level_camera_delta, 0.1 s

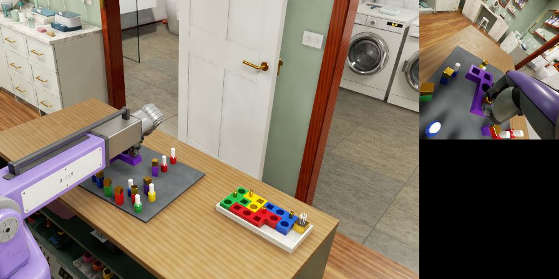R -243 842 1273, 0 100 0, -61 0 79, 6, tips 15 36 121, 24 58 122, 5 56 122, -8 28 64, -17 31 56. Base. Camera 982, 3 52 86, 100 -5 0

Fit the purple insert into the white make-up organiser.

R510497495500508501494t502517493i498490497m500493497r500500499l501500501 B500500500
